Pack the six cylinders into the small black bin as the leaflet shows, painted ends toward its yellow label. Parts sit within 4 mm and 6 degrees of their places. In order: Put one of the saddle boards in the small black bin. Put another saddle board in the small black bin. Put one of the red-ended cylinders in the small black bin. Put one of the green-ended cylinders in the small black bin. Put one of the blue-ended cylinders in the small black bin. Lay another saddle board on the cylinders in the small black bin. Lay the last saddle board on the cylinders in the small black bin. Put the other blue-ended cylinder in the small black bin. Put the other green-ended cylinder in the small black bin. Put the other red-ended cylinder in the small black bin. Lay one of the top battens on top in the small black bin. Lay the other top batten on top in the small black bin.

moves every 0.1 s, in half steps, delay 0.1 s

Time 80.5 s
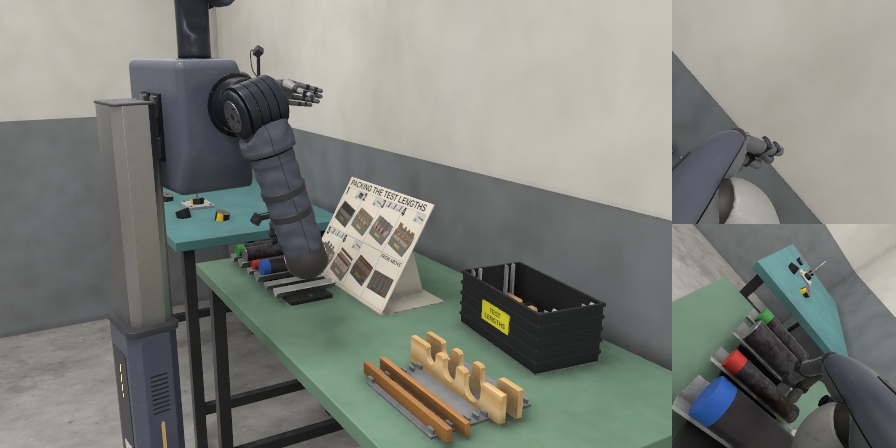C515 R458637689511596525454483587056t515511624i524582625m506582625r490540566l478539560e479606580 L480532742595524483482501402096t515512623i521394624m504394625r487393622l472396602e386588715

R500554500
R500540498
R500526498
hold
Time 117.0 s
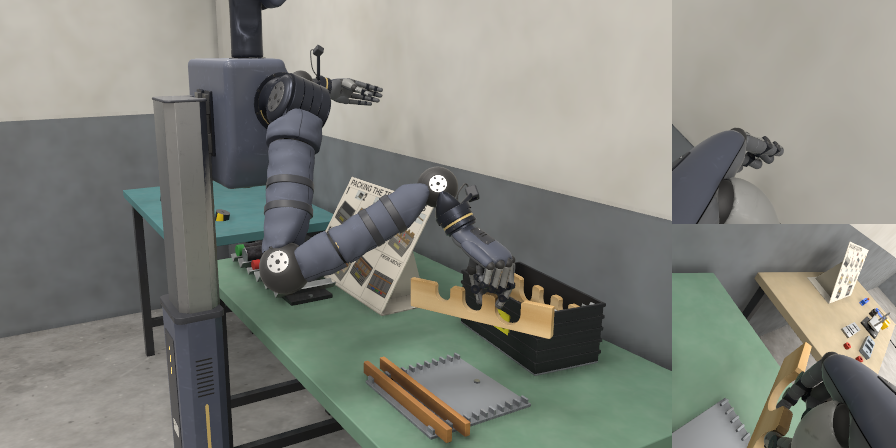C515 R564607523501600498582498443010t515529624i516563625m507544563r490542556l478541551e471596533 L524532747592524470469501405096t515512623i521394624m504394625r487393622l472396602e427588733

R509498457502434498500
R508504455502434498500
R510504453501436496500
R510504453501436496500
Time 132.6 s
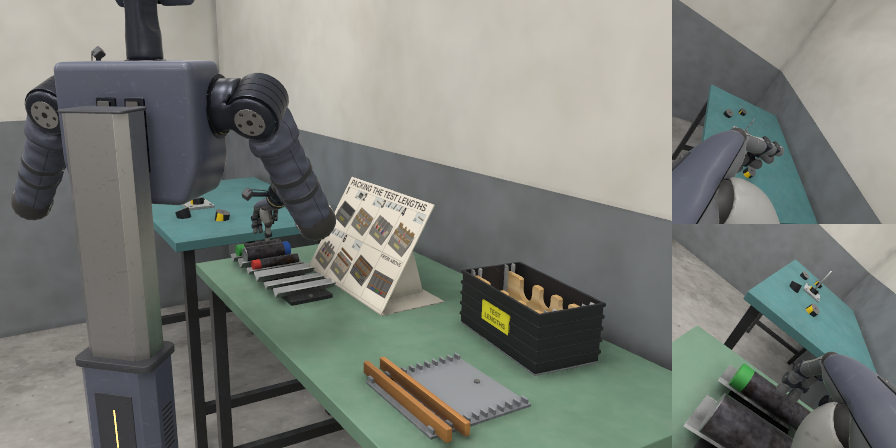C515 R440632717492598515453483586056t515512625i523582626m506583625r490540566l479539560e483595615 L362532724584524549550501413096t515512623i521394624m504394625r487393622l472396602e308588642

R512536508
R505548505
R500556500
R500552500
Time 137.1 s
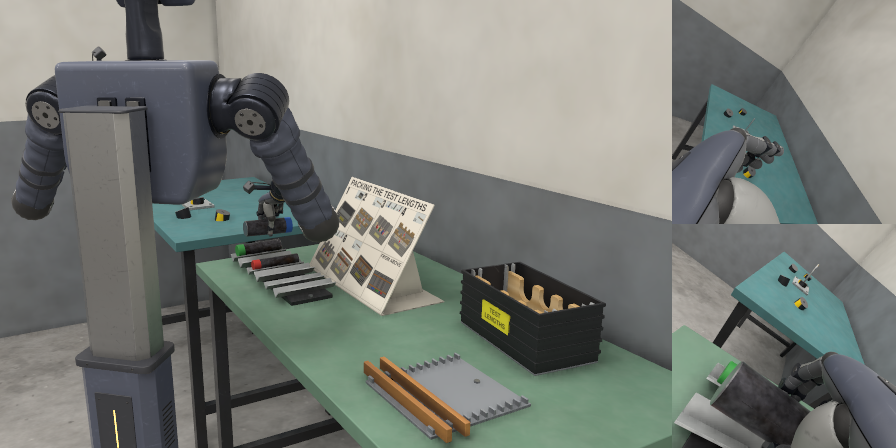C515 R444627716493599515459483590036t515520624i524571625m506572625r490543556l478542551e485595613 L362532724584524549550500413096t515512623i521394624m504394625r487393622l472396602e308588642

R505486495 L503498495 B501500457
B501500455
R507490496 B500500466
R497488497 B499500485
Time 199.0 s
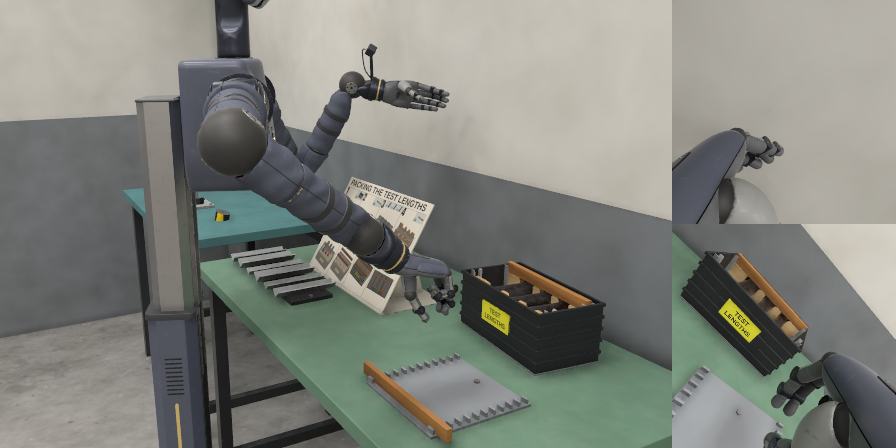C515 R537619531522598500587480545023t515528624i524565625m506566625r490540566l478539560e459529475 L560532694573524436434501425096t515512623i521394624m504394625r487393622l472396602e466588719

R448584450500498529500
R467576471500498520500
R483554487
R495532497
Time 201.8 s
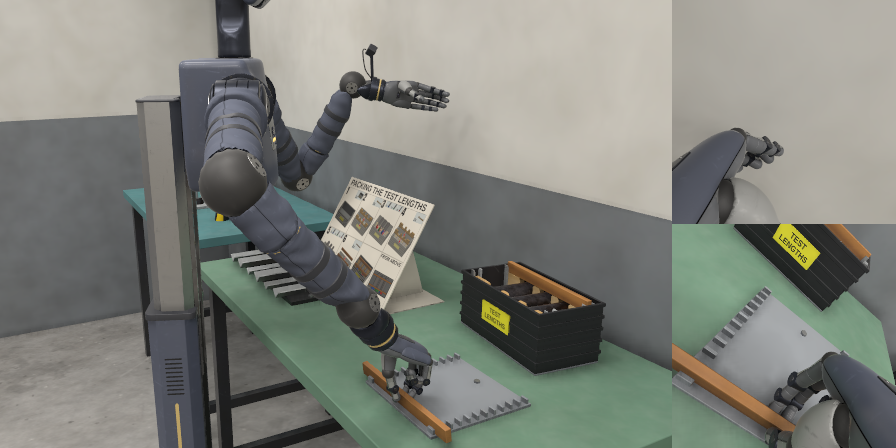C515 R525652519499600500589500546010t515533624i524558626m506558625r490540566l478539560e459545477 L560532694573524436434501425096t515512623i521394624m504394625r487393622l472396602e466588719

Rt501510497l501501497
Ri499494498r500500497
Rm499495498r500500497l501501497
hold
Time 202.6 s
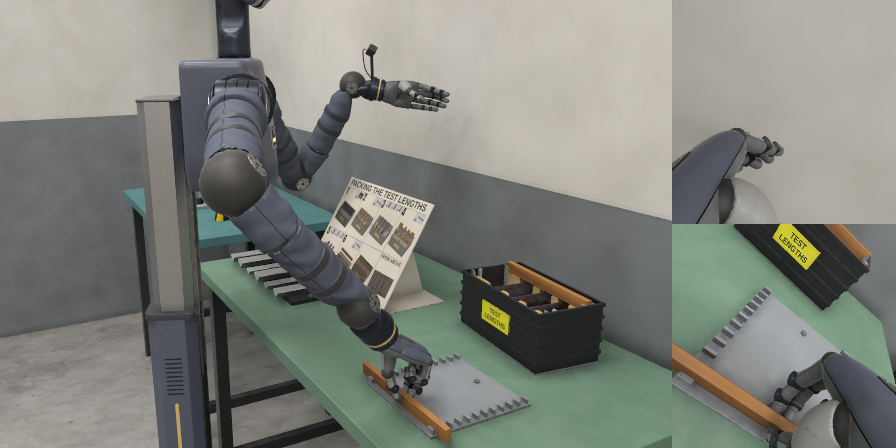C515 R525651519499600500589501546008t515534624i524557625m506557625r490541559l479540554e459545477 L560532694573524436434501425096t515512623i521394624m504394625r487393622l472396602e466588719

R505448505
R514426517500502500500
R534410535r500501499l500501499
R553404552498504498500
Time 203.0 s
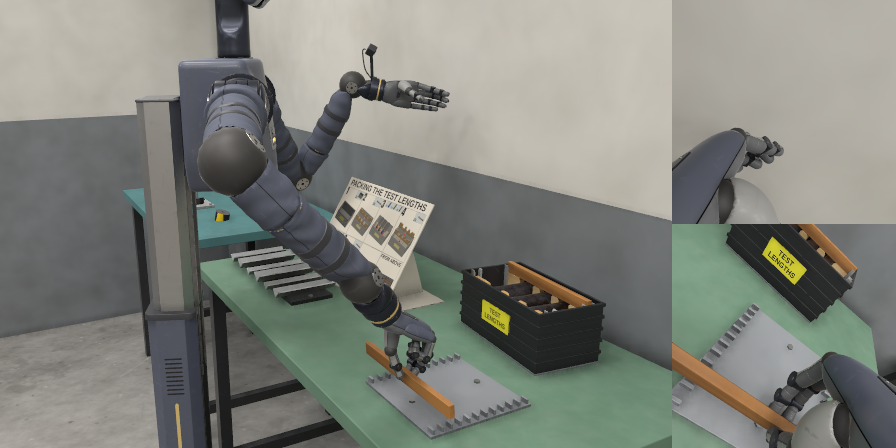C515 R527639521499600500589501545008t515534624i524557625m506557625r490541557l478541552e459537476 L560532693573524436434501425096t515512623i521394624m504394625r487393622l472396602e466588719

R564408566498504498500
R572414574r499501499
R577424579500504500500
R582438582498504498500
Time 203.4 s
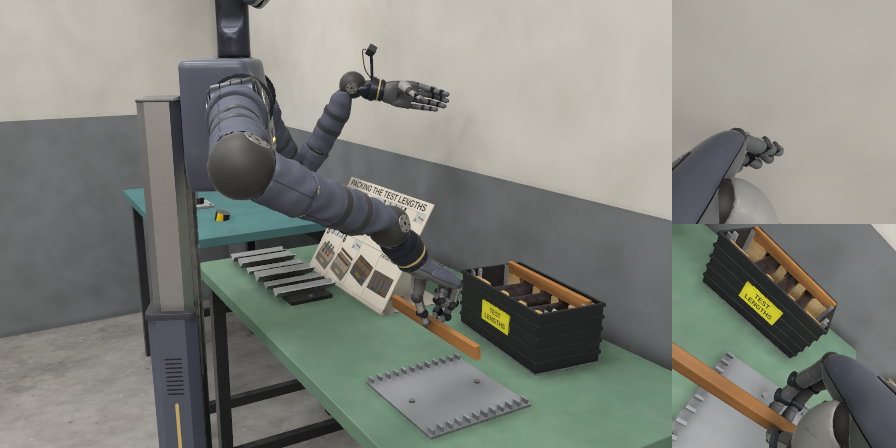C515 R543618538500600499590500543008t515534624i524557625m506557625r490543556l478542551e464544478 L560532694573524436434501425096t515512623i521394624m504394625r487393622l472396602e466588719

R585460586498504498500
R589478589498506498500
R589492589498506498500
R587498589495504497500
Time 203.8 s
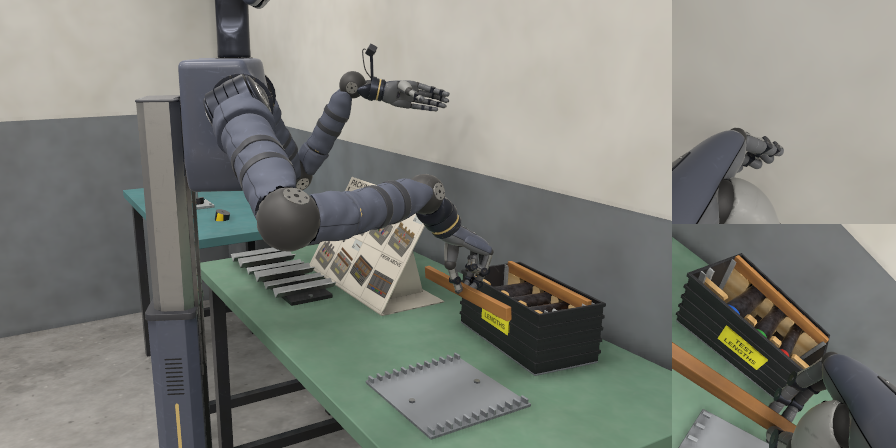C515 R560612554501600497592501540008t515534624i524557625m506557625r489543556l478542551e477561487 L560532693573524436434501425096t515512623i521394624m504394625r487393622l472396602e466588719

R587500589495504497500
R585500588497506497500
R579500581
R569502571498504498500
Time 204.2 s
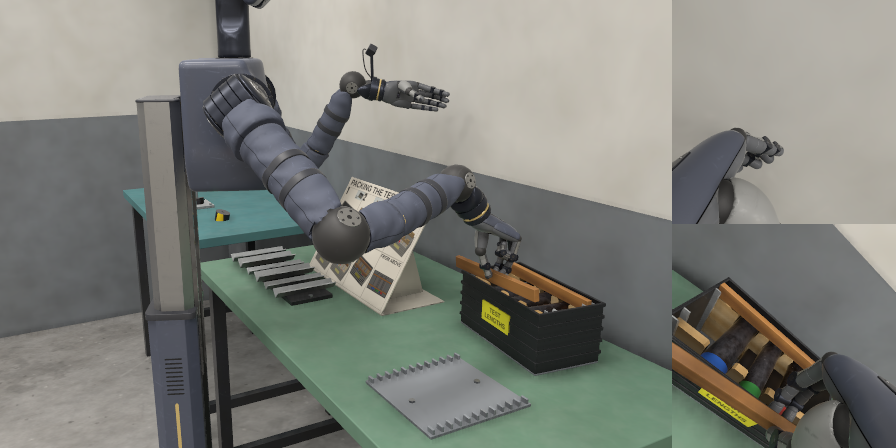C515 R579612573502600495593500537008t515534624i524557625m506557625r489543556l478542551e497573508 L560532694573524436434501425096t515512623i521394624m504394625r487393622l472396602e466588719

R550508550498504498500
R529512528
R512514510
R502512502
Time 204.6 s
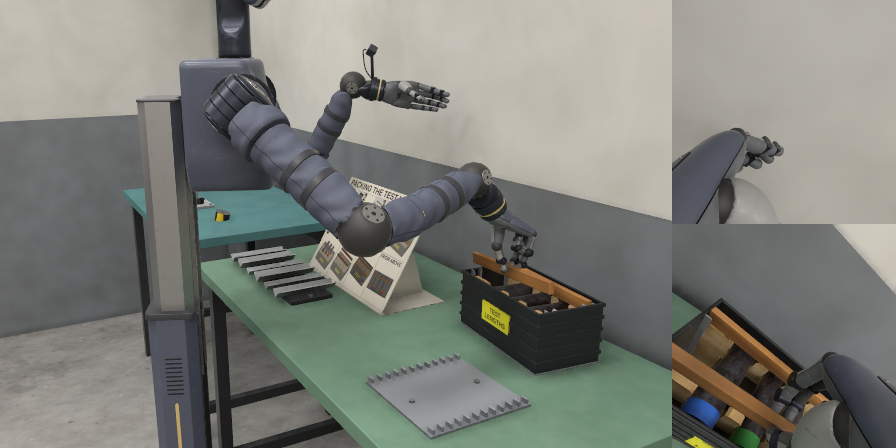C515 R588613583502600494594501535008t515534624i524557625m506557625r489543556l478542551e507575522 L560532694573524436434501425096t515512623i521394624m504394625r487393622l472396602e466588719

R500508498
R500504498
hold
hold
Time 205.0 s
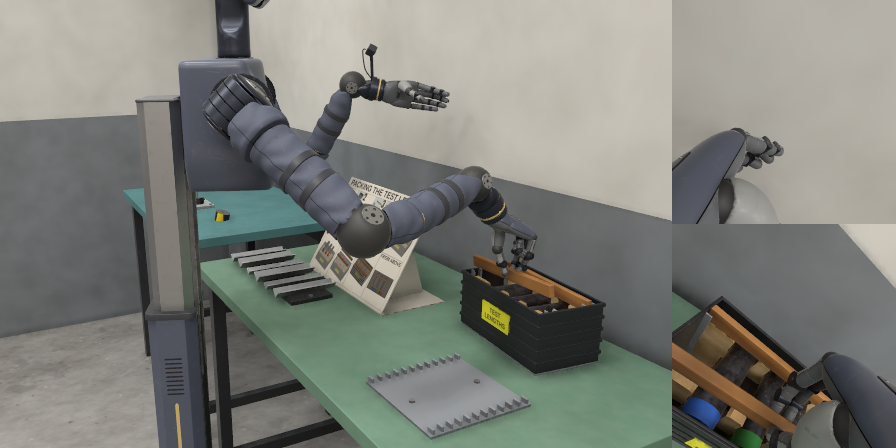C515 R588615583502600494594500535008t515534624i524557625m506557625r489543556l478542551e507576522 L560532694573524436434501425096t515512623i521394624m504394625r487393622l472396602e466588719

R502500500498500502500
R504504501497500507500
R507504503496502509500
R507504503496502509500
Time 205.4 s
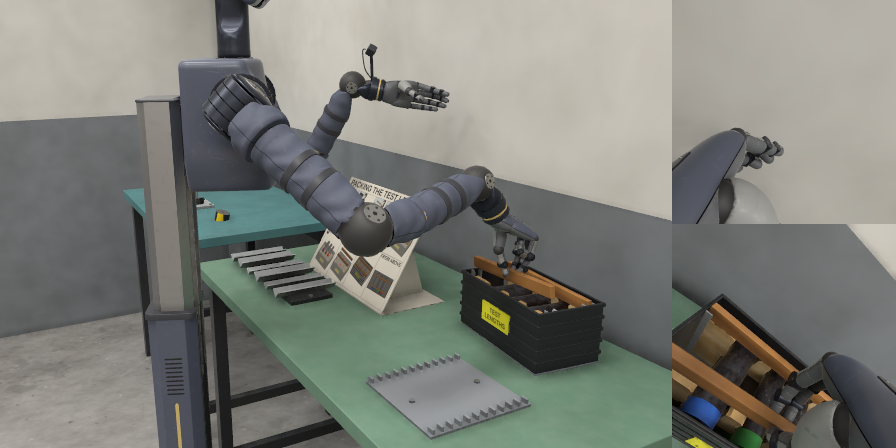C515 R589616583499600493594504535008t515534624i524557625m506557625r489543556l478542551e508575523 L560532694573524436434501425096t515512623i521394624m504394625r487393622l472396602e466588719

R504508501497500507500
R500512500
R498512498
R498512500
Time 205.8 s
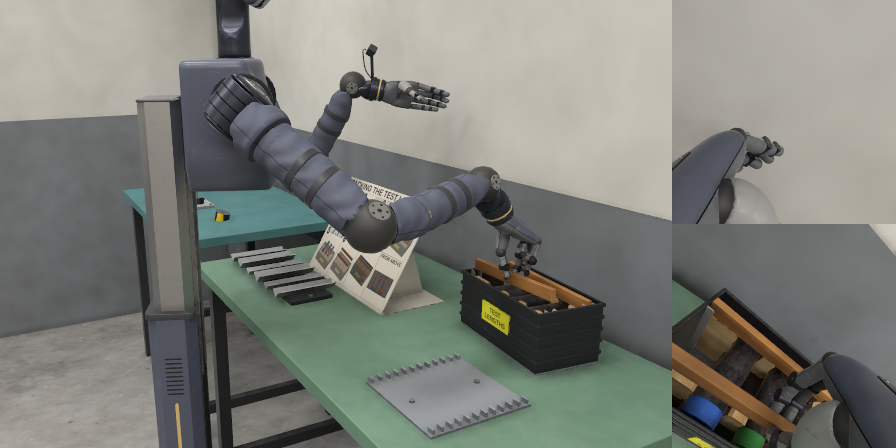C515 R589617583495599491594508535008t515534624i524557625m506557625r489543556l478542551e509575526 L560532694573524436434501425096t515512623i521394624m504394625r487393622l472396602e466588719

R497510505
R496508509
R497506507502500500500
R500506500504500501500
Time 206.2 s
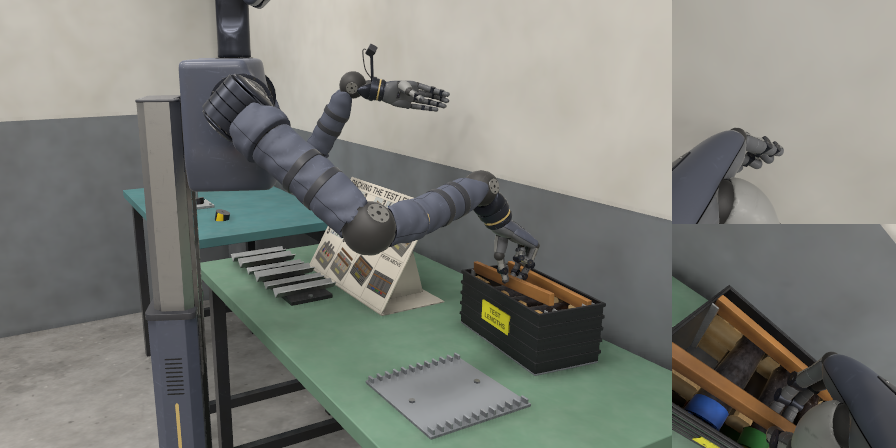C515 R589620584495599491594508534008t515534624i524557625m506557625r489543556l478542551e509576526 L560532694573524436434501425096t515512623i521394624m504394625r487393622l472396602e466588719

R500508500507500503500
R500508500507500503500
R500506500506500501500
R500508500504500501500
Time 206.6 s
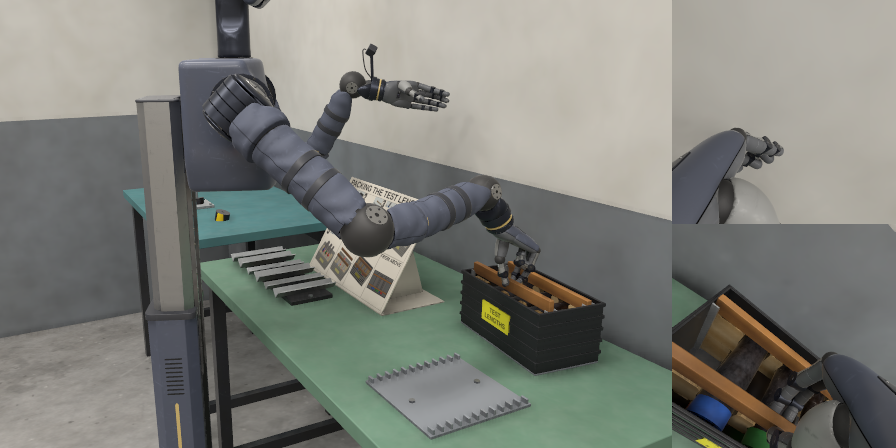C515 R589621584493600495593508535008t515534624i524557625m506557625r489543556l478542551e508576526 L560532693573524436434501425096t515512623i521394624m504394625r487393622l472396602e466588719

R500514498502500502500
R501516496
R500510498
R500504498
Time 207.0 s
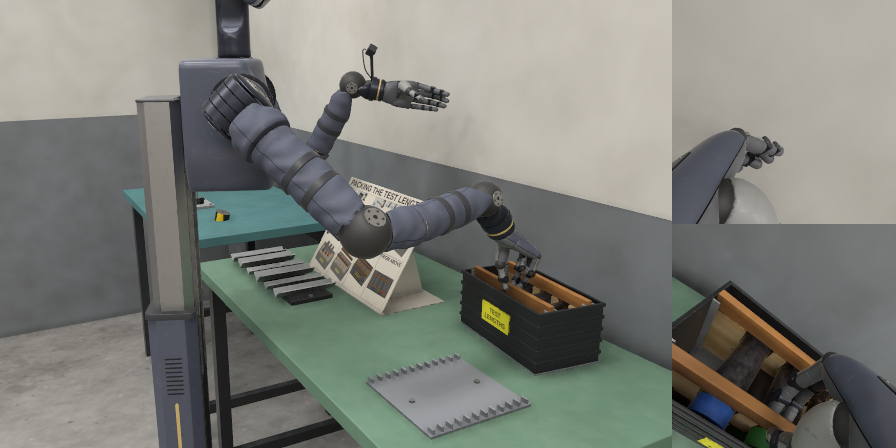C515 R589624584493600497593508535008t515534624i524557625m506557625r489543556l478542551e507577526 L560532694573524436434501425096t515512623i521394624m504394625r487393622l472396602e466588719

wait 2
R500500498t501505499i499497499m500498499
Rt500499500i500499500m500499500
Rt500498500i500502500m500502500
R500500500t500497500i500503500m500503500
Rt500497500i500504500m500504500
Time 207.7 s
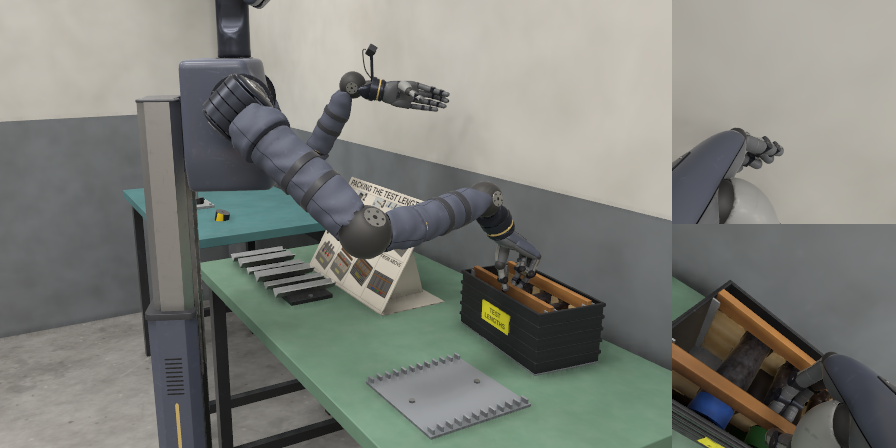C515 R589624583493600497593508535011t515532624i524558625m506558625r489543556l478542551e507577526 L560532694573524436434501425096t515512623i521394624m504394625r487393622l472396602e466588719

Ri500504500m500504500r500500501
Rt500499500i500504500m500504500r501498503l500500503
Ri500503500r500498506l501498505
R500496500r500499504l501497504
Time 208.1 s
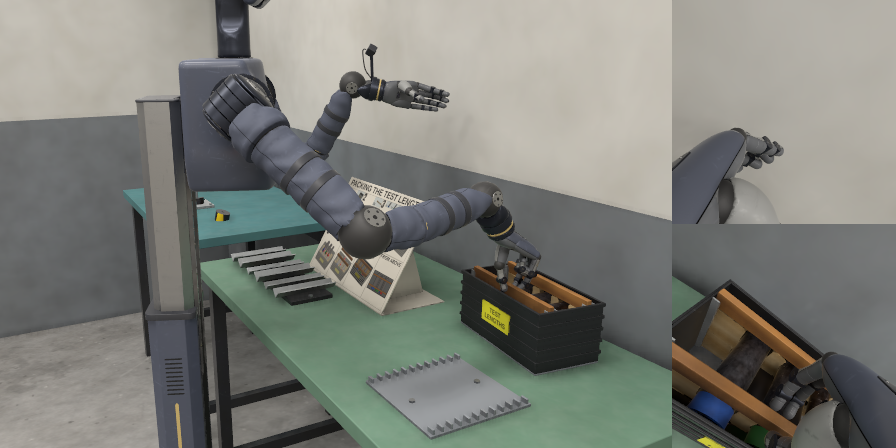C515 R589624583493600497593508535019t515530624i524563625m506563625r490541559l478541554e507577526 L560532694573524436434501425096t515512623i521394624m504394625r487393622l472396602e466588719

R500484500l501498504
R498466498r500500502l500499504
R489436498502500498500e505480476
R474410495502500491500r500500502e498476462
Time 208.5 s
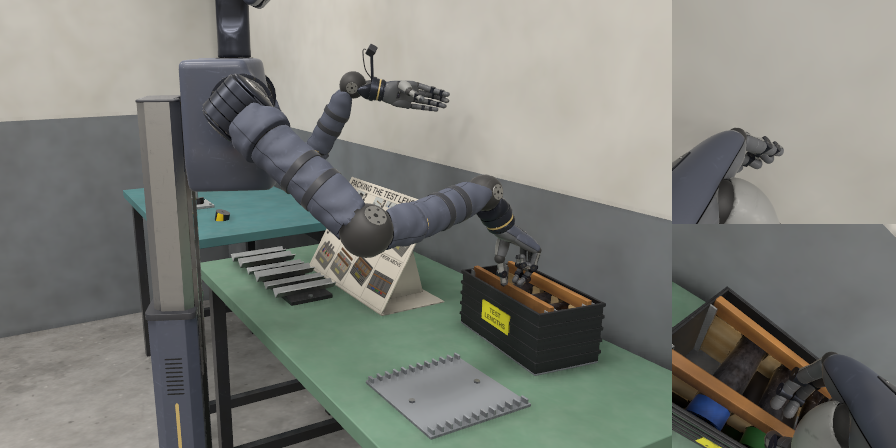C515 R588617583494600498593507535019t515529624i524564625m506564625r490541563l478539559e508575524 L560532694573524436434501425096t515512623i521394624m504394625r487393622l472396602e466588719

R448396489503500485500r500500502
R421396485503500479500r500500502
R397408480506500470500r500500502
R384428477507500468500
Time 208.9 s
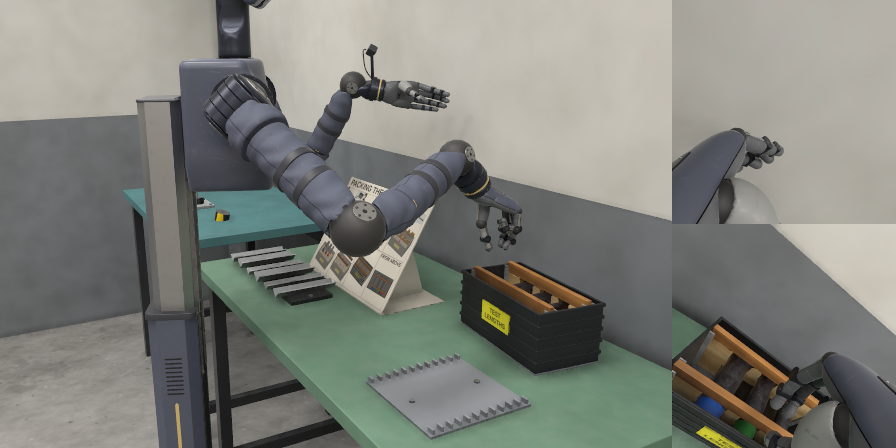C515 R577597581507600500594493535019t515530624i524564625m506564625r490541565l478539559e503572514 L560532694573524436434501425096t515512623i521394624m504394625r487393622l472396602e466588719

R382460477507500468500
R391486481506500470500
R419502487503498477500
R451510492503498485500
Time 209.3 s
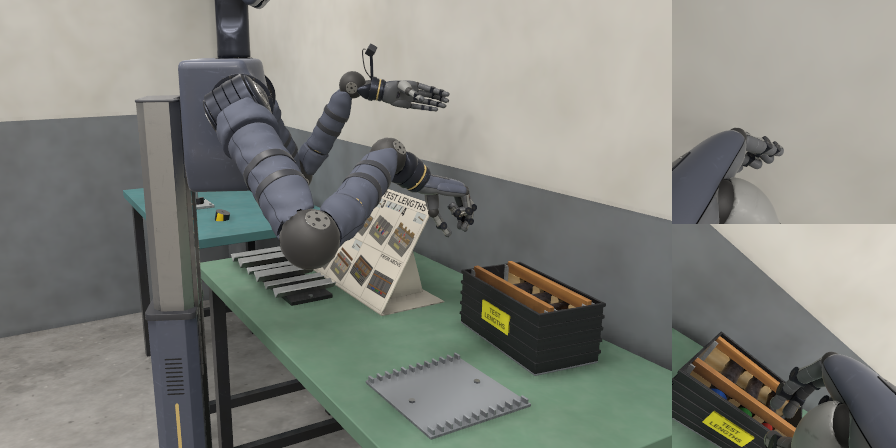C515 R554590577531595504589470534019t515530624i524564625m506564625r490541566l478539559e485572497 L560532693573524436433501425096t515512623i521394624m504394625r487393622l472396602e466588719

R479510497
R494506499
hold
hold
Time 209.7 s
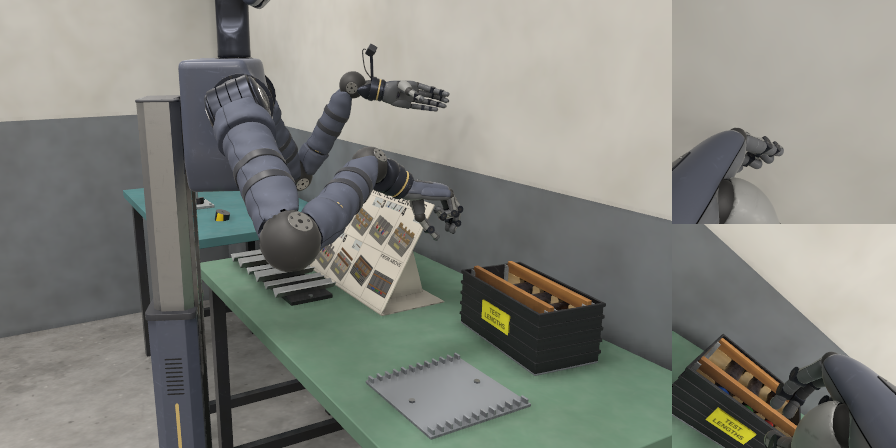C515 R550591576535594505587465534019t515530624i524564625m506564625r490541566l478539559e477571493 L560532694573524436434501425096t515512623i521394624m504394625r487393622l472396602e466588719

hold
hold
hold
hold
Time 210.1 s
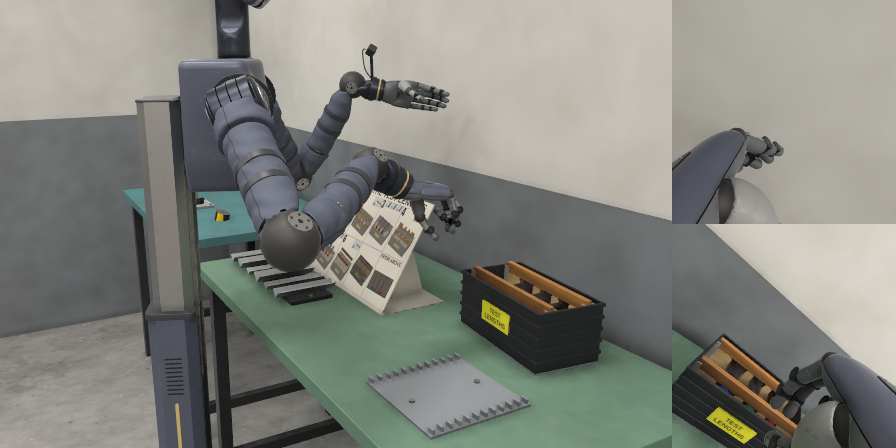C515 R549591576535594505588466534019t515530624i524564625m506564625r490541566l478539559e477571493 L560532694573524436434501425096t515512623i521394624m504394625r487393622l472396602e466588719

hold
hold
hold
hold
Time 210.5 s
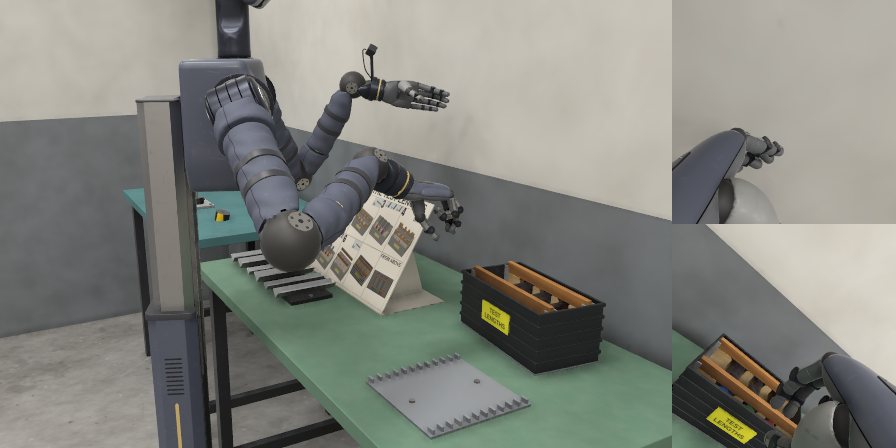C515 R550591576535594505588466534019t515530624i524564625m506564625r490541566l478539559e477571493 L560532694573524436434501425096t515512623i521394624m504394625r487393622l472396602e466588719

hold
hold
hold
hold
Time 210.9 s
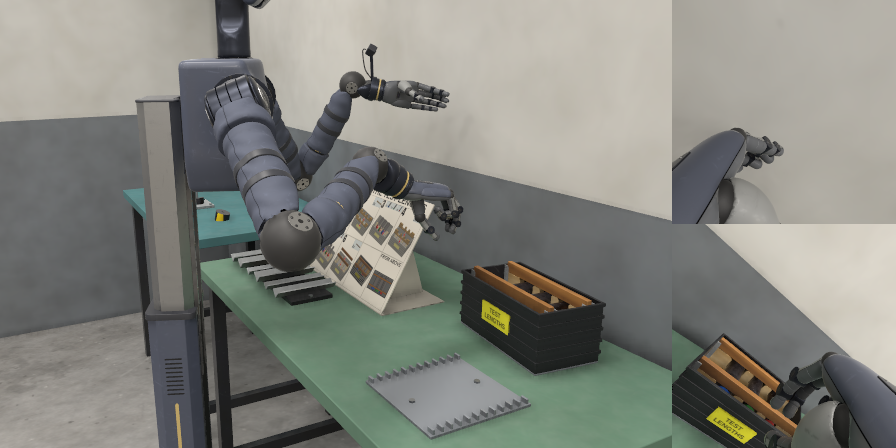C515 R550591576535594505588466534019t515530624i524564625m506564625r490541566l478539559e477571493 L560532694573524436434501425096t515512623i521394624m504394625r487393622l472396602e466588719

done
